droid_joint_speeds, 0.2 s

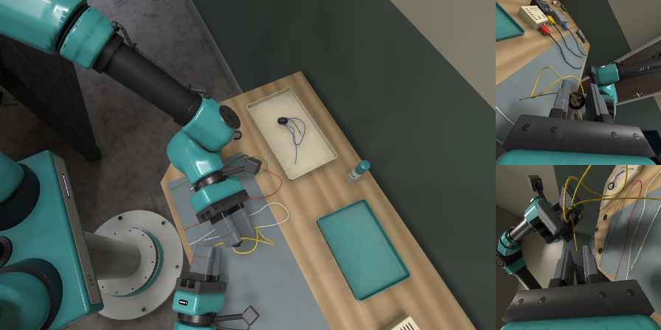R joints 31 29 124 88 74 81, 471 -263 129, 57 82 2, 36 -22 -91, 18. L joints -29 51 92 94 48 81, 539 -264 168, 3 -98 -19, -78 -14 61, 28. Camera 528 -335 686, 16 34 -93, 89 -45 -1

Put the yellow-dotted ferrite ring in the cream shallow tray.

[-0.11, -0.01, -0.08, 0.08, -0.07, 0.14, 0.80, 0.00, 0.00, 0.00, 0.00, 0.00, 0.00, 1.00]
